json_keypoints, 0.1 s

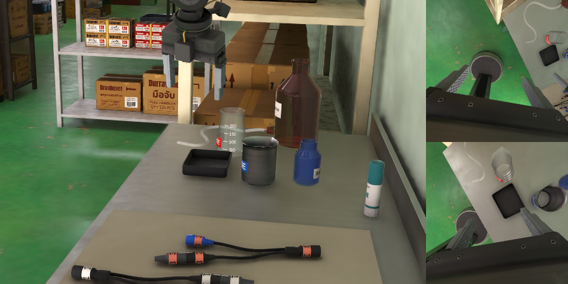R 447 -387 175, 22 25 -94, 47 -87 -12, 95. L 451 -66 352, 0 0 -100, 0 -100 0, 110. Camera -240 -1341 429, 58 76 -30, 80 -60 3
{"right": {"points": [420.4, -417.6, 288.2, 420.2, -337.4, 182.1, 474.2, -437.5, 168.2]}, "left": {"points": [451.3, -66.3, 472.4, 451.3, -131.1, 352.3, 451.3, -1.1, 352.5]}}

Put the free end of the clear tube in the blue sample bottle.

{"right": {"points": [456.2, -373.2, 285.7, 455.1, -318.2, 172.7, 493.0, -382.0, 165.8]}, "left": {"points": [452.9, -65.3, 471.8, 452.8, -130.2, 351.8, 452.8, -0.2, 351.9]}}
